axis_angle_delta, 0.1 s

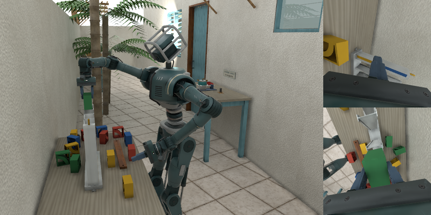R 545 -89 487, 0 0 -100, 99 -17 0, 48. L 401 343 230, 91 -24 -34, 33 -10 94, 0. Base. Camera 805 1538 865, -41 -87 -27, -90 43 0

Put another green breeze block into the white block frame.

right position: -0.2 -0.1 -2.0; rotation: -0.88 0.47 -0.05 0.2; gripper: 3.8
left position: 0.2 -3.9 1.0; rotation: -0.87 -0.13 -0.48 0.2
base: 0.0 0.0 0.0
